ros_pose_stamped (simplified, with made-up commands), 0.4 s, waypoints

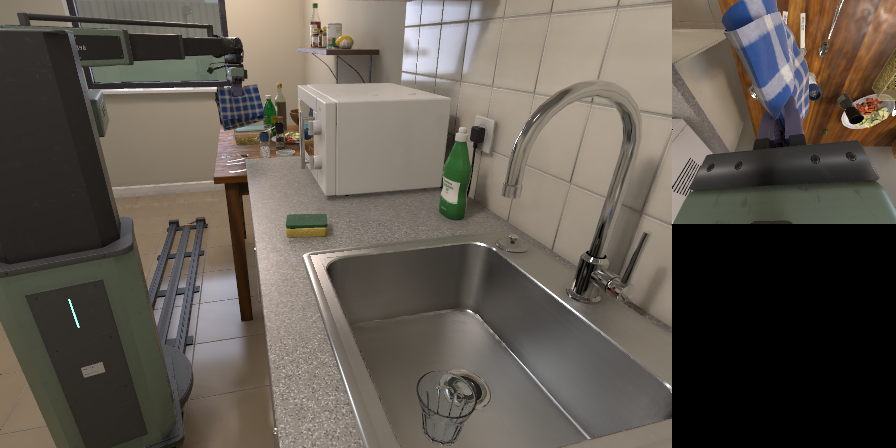R 582 -607 1118, 0 0 -100, 100 -1 0, 7. Base. Camera -1198 -224 1314, 82 -39 -42, -43 -90 0
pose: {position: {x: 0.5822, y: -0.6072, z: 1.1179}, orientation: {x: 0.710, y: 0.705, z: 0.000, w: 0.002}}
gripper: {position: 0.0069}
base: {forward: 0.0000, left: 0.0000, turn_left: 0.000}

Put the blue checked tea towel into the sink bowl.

pose: {position: {x: 0.5819, y: -0.6066, z: 1.1187}, orientation: {x: 0.710, y: 0.705, z: 0.000, w: 0.002}}
gripper: {position: 0.0048}
base: {forward: -0.1293, left: 0.0275, turn_left: 0.000}
